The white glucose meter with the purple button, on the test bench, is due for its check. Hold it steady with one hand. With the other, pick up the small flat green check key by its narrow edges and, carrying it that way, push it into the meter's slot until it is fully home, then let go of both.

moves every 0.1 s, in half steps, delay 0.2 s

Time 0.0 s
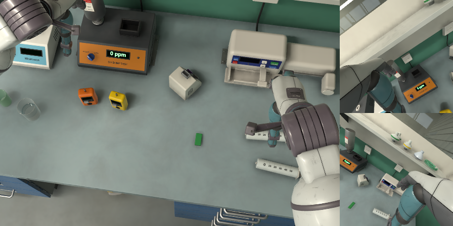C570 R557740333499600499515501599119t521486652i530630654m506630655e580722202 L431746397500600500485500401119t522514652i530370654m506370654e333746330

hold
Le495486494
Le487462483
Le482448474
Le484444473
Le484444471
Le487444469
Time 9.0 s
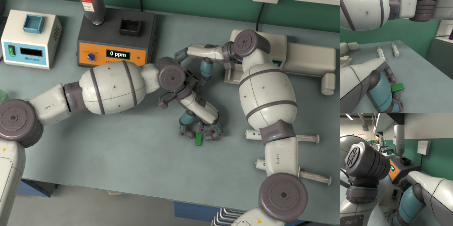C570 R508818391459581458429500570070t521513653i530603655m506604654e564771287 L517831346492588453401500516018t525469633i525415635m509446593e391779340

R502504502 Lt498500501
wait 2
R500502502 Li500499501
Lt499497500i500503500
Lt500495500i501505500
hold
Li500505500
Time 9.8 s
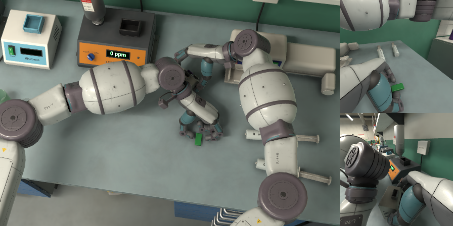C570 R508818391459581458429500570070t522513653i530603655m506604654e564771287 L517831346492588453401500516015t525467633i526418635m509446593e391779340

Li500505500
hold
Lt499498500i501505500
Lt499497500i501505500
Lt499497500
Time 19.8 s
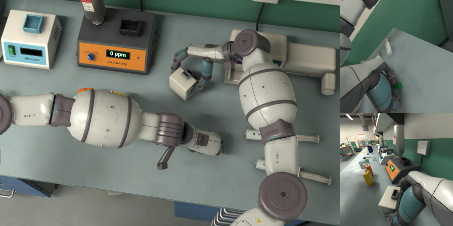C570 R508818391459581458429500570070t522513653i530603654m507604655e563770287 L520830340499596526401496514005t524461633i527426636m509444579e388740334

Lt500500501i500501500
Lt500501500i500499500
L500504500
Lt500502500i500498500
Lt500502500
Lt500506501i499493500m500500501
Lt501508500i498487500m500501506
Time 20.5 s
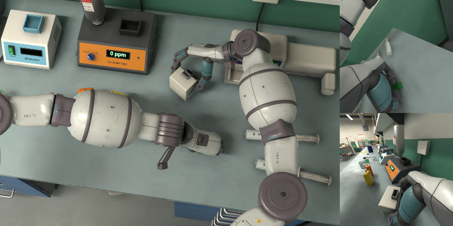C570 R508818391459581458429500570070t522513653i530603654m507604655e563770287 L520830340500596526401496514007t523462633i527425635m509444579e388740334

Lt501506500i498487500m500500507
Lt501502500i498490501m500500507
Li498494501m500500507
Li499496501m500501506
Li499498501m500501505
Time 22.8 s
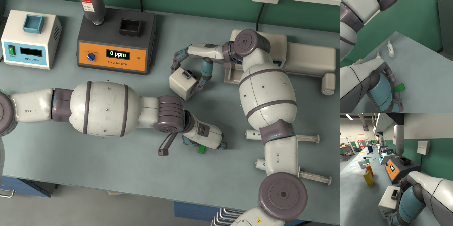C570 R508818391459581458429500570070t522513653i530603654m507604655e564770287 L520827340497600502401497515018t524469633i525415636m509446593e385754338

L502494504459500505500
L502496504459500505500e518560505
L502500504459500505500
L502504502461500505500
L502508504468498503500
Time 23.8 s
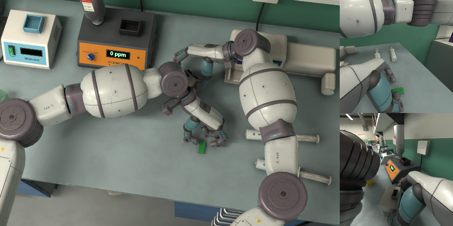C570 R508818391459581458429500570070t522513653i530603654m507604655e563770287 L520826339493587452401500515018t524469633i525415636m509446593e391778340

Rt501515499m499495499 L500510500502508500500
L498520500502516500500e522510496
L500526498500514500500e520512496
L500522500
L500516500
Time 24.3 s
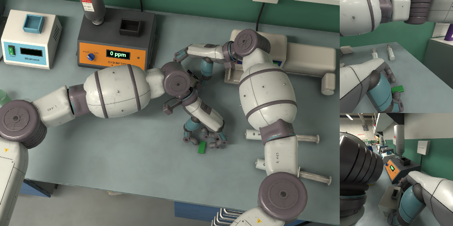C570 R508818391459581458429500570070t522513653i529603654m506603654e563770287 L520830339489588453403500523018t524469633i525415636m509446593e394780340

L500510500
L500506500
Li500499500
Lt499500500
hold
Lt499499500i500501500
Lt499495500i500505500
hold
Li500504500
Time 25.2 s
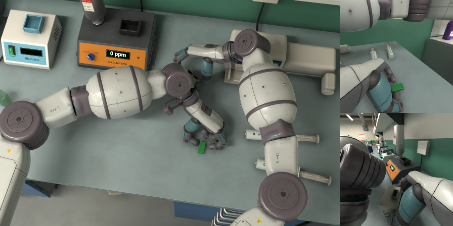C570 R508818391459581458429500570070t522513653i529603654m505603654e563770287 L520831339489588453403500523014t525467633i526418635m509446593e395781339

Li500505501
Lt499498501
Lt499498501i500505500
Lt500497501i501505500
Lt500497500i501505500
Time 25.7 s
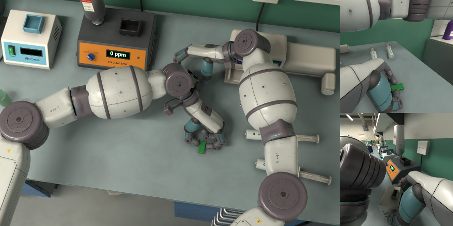C570 R508818391459581458429500570070t522513653i529603654m505603654e563770287 L520831339489588453403500523008t525463633i526424636m509446593e395781340

Lt499500500i500501499
Lt499499499i500502498m500500498
Lt500496498i501504497m500501496
L500504500
Rt500515499i501491500m500496500 L500498500t500494499i501505498m500500496
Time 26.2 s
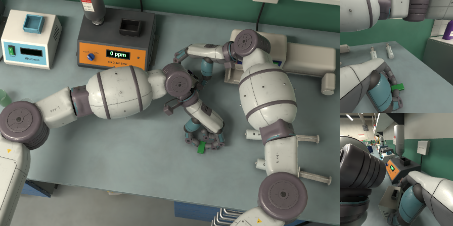C570 R508818391459581458429500570070t522513653i529603654m505603654e563770287 L520831339489588453403500523005t525462632i527427635m509446590e395781340

L500490500m500500496
L500482500t500496499m500500496
L498476500502500500500t500498500i500504499m500500496
L491470493508502495500i500503499m500500497
L483464487517506489500m500499498e461466507
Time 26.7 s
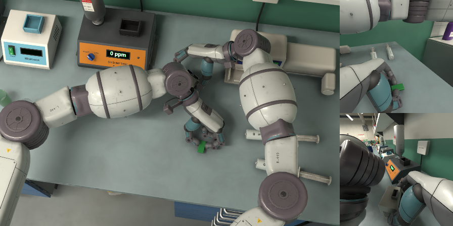C570 R508818391459581458429500570070t522513653i530603655m506604655e563770287 L520828339489588453403500523005t525462633i527427635m509446584e394779340

L473454490527508484500t500498499m500499500e443450507
L470448499532510483500
L469446509534510481500
L472452518532510481500t500497499
L476452528532510481500e448464500
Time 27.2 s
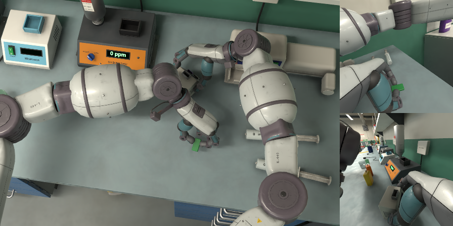C570 R508818391459581458429500570070t521513653i530603655m506604655e563770287 L514818339498597475405506530006t524462633i527427636m509445583e382769341

L477456532532512481500
L479458536534512483500
L481464539534512483500
L484464543534510481500
L484468543534510481500e460494499
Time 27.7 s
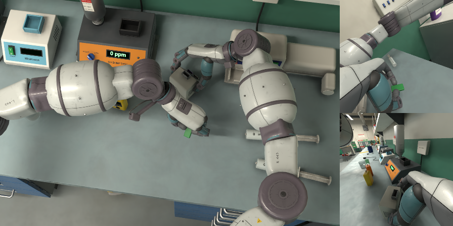C570 R508818391459581458429500570070t521513653i530603655m506604655e563770287 L509806349513599504410510542006t524462633i527427636m509445583e370763341

L486470545534510481500e456492496
L486472547534510481500
L488474549534510481500
L490480549534510481500
L494480552534510481500e468520499
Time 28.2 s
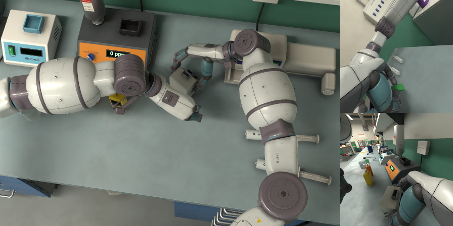C570 R508818391459581458429500570070t521513653i530603655m506604655e563770287 L506798363533588534417510554006t524462633i527427636m509445583e360763340

L493484554534510481500e470522499
L495488554534512481500e472528500
L497492556534512481500
L503498558534510481500
L507504555534510481500t501497499
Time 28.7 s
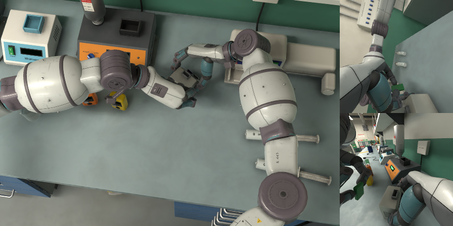C570 R508818391459581458429500570070t521513653i530603655m506604655e563770287 L505793378550568553424506565006t524462633i527427636m509445583e353769340

L510510549530508482500
L511514541525506484500m500500499e496548500
Rt501515499i499490499m501495499 L514518529517504489500e504534500
L512516521508502495500
L509510511m500500501
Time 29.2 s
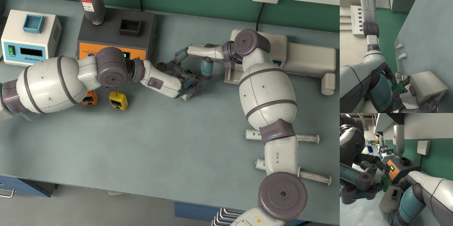C570 R508818391459581458429500570070t521513653i530603655m506604655e563770287 L508795389561549562429500570006t525462633i527427636m509445582e352782340

L504504504502500500500
hold
hold
L498504504498496498500
L497510508496494496500
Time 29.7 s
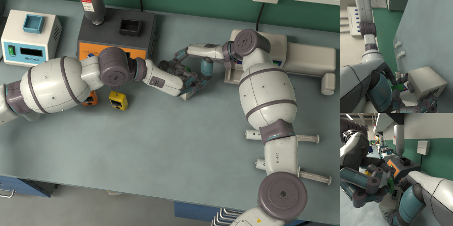C570 R508818391459581458429500570070t522513653i530603655m506604655e563770287 L509796390561548563429500570006t525462633i527427636m509445583e353783341

L495514512496492496500
L497512510496494498500
L498510506498496498500
L500508502
L500504500500498500500
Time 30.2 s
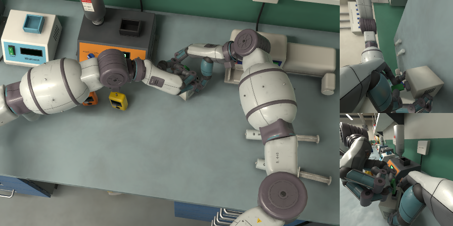C570 R508818391459581458429500570070t522513653i530603654m506604655e563770287 L508799392559548564425504566006t525462633i527427636m509445583e352785340

hold
hold
hold
L500502502500502500500
hold
L500502500500502500500
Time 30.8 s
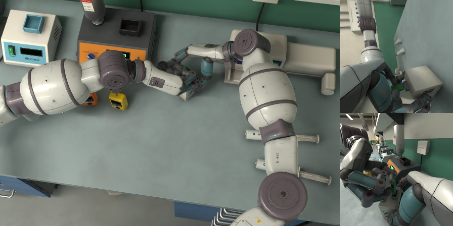C570 R508818391459581458429500570070t522513653i530603654m506604655e563770287 L508799392559548565425504566006t525462633i527427636m509445583e352785340

L500502500
L500504500
L500506500
hold
hold
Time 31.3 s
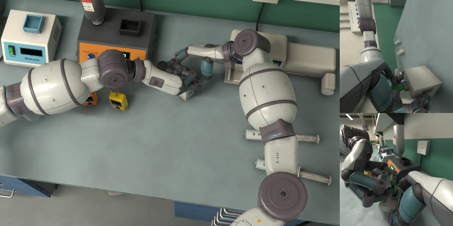C570 R508818391459581458429500570070t522513653i530603654m506604655e563770287 L508800392560548564425503567006t525462633i527427636m509445583e352786340

hold
L502502500
L504504500
hold
L502502500
hold
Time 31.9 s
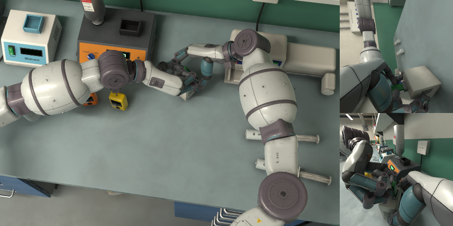C570 R508818391459581458429500570070t522513653i530603654m506604655e563770287 L508801392560548564425503567006t525462633i527427636m509445583e353786340

Rt502515499m499495500
hold
hold
L498502500
hold
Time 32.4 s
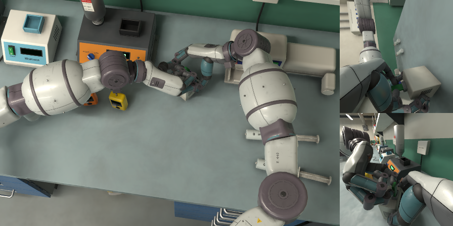C570 R508818391459581458429500570070t522513653i530603654m505603655e563770287 L509801392560548564425503567006t525462633i527427636m509445583e353786340

L498506502
L498506500
L498508500
L496504500e496494500
hold
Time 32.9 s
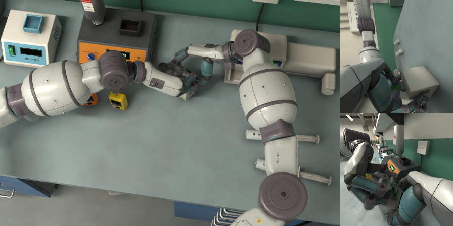C570 R508818391459581458429500570070t522512653i530603654m505603655e564770287 L508803392560548564425503567006t525462633i527427636m509445583e352787340

hold
Rt500515499m501496499
hold
hold
hold
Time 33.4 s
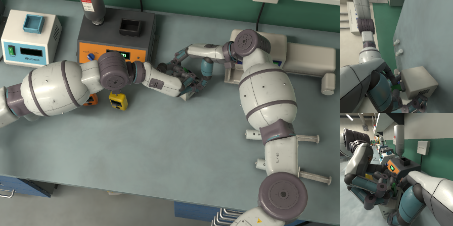C570 R508818391459581458429500570070t522513653i530603654m506603655e563770287 L508803392560548564425503567006t525462633i527427636m509445583e352786340

L500496502
L500490502
L500484500
L500480500
L500478500
L500478498
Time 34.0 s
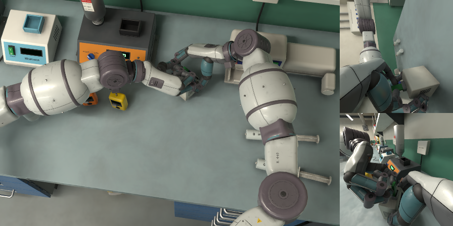C570 R508818391459581458429500570070t522513653i530603654m506603655e563770287 L508800392560548564425503567006t525462633i527427636m509445583e352785340

L503480484492498503500
L507482468483494507500
L512486457475490510500e510440501
L514494455471486512500
L514496455467486511500t501496498m500500499
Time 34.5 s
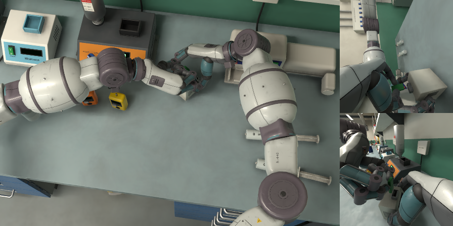C570 R508818391459581458429500570070t522513653i530603654m506603655e563770287 L509796387555557561423507563006t525462633i527427636m509445583e353778341

L512502453465486513500i501504498m500500498
L512504455465486513500t501495498m500500497
L514506455465486513500i501505497m500499497e524460498
L514510457465486511500
L511512459467486513500t500494498i501506498
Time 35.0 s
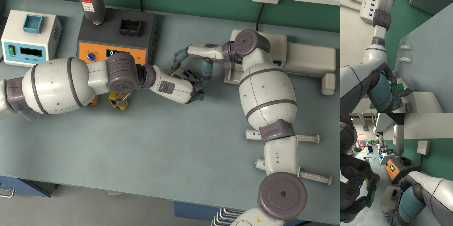C570 R508818391459581458429500570070t522513653i530603654m506603655e563770287 L511796375543576549415515551005t525462633i527427636m509445581e359766340

L511516459467486513500t500495498i501505498m500500499
L511518461467486513500t500496499i500504499
L511520461465486511500t500497500i500503499m500501502e528492500
L513522463465486511500m500501503e528494500
L511524465467486511500t501497499m500501503e528496500
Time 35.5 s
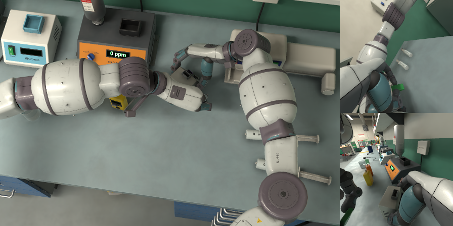C570 R508818391459581458429500570070t522513653i530603654m506603655e563770287 L514801364529592528408518534006t525462633i527427636m509444579e366762340

L511528465467486511500m500500502e522500500
L511524465467486511500
L509534467465486513500
L510534471465486511500
L510538473465486511500
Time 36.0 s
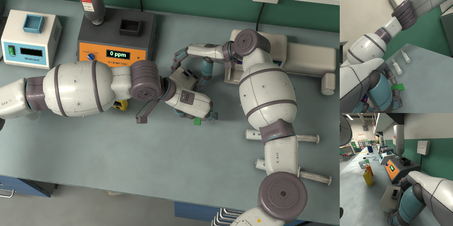C570 R508818391459581458429500570070t522513653i530603654m506604654e563770287 L516808353517598502403517517005t525462633i527427636m509445583e372762341

L508538475467486511500e520520502
L506540476467486513500e520524502
L506544478467486511500e518526502
L505548484467486511500
L505542492471488510500
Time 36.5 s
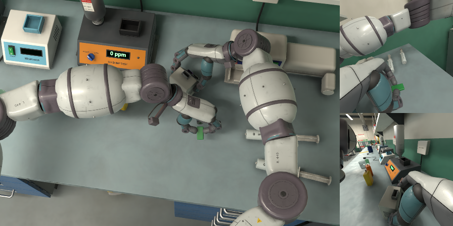C570 R508818391459581458429500570070t522513653i530603654m506604654e563770287 L518817345509596473400509500005t525462633i527427636m509445583e377769341

L502540494475490510500
L502532498481492506500
L500530498488494505500
L500524500
L500520500
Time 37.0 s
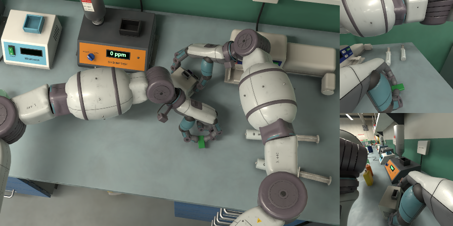C570 R508818391459581458429500570070t522513653i530603654m506604654e563770287 L519828343505588452401500489005t525462633i527427636m509445583e380777341

L500514500
L500510500e498500500
L500508500e498498500
hold
Lt500497499i501504498
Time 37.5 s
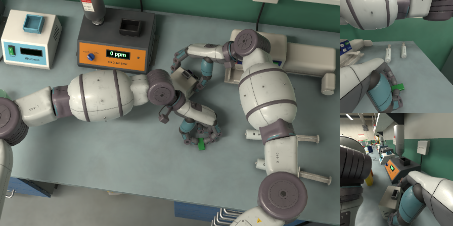C570 R508818391459581458429500570070t522513653i530603654m506604654e563770287 L519831343505588452401500489005t526462633i527427636m509445583e380778341

Lt500496499
Li501505498m500500498
Lt500495498m500500497
Lt500496498m500500498
Lt500499499i500501499m500500501
L500504500t500501500i500499500m500500502
Lm500500502
Lt500501500i500499500
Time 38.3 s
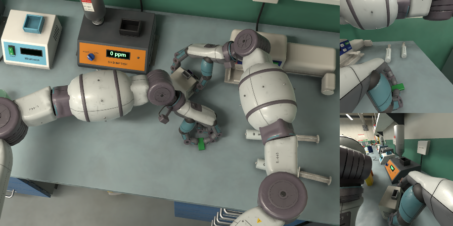C570 R508818391459581458429500570070t522513653i530603654m506604654e563770287 L519831343505588452401500489007t526463633i527426635m509445582e380778341

Lt500502500i500498500
L500504500t500504500i499496500
Lt499507501i498490500m500500503
Lt499510501i498486500m500501506
Lt498509501i498487500m500500507
Lt498507501i499491501m500500506
L500502500t498501501i500497501m500500505
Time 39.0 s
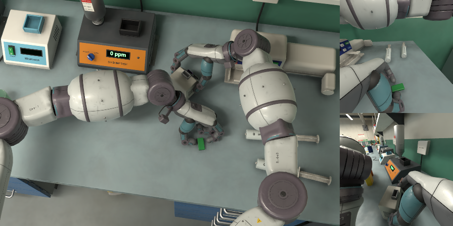C570 R508818391459581458429500570070t522513653i530603654m506604654e563770287 L519831343505588452401500489024t525473633i525413634m509446589e380778341

L500500500t499496500i500502501
L500496500t499496500i500503501
L500492500t500499500i499500500
L500490500510500501500t500498499i500502499m500500499
L500490496522500502500t500496499i501504499m500500496
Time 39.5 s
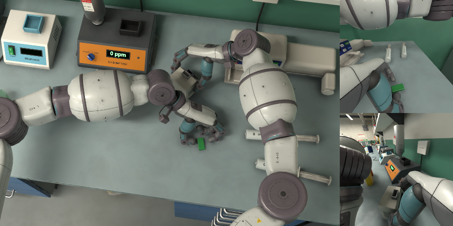C570 R508818391459581458429500570070t522513653i530603654m506604654e563770287 L519830343505588452401500489022t524471633i525413635m509446593e380778341

L501488492532500505500t499500500i500501500m499500500e498430496
L501490492538500505500t500501501e503416492
L501488494540500505500t500499500i500501500m500500501e509404487
L501488494540500505500t500499500i500500501m500500501
L501490492540500505500i500501500
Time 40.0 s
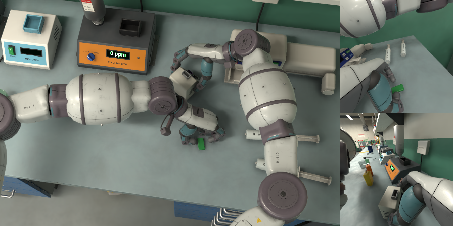C570 R508818391459581458429500570070t522513653i530603654m506604654e563770287 L519829342501597477401499488019t524470633i525415635m508446592e381761340

L501494490540502505500i500499500
L501492492540502505500
L501492492540500507500e522442478
L501492492540500507500e517474487
L501494492540500505500e517486491
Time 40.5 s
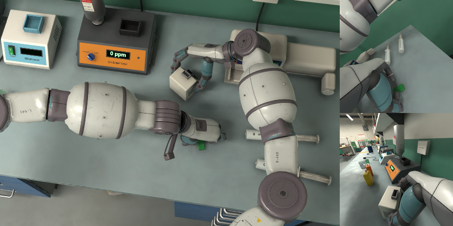C570 R508818391459581458429500570070t522513653i530603654m506604654e563770287 L519826342496599511401498488018t524469633i525415635m508446593e385740334

L500494496540500505500e518496496
L501500492540500505500e524500496
L501506492534500505500
L502504494528500504500
L500504498516500503500
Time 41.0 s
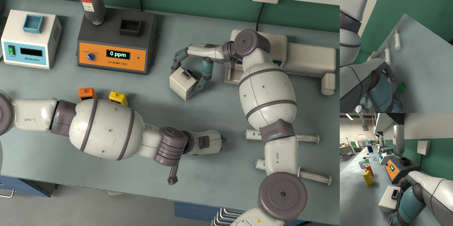C570 R508818391459581458429500570070t522513653i530603654m506604654e563770287 L519825342491590543401497487018t524469633i525414635m508446593e390739333

hold
hold
hold
L500510500
L500518500500502500500
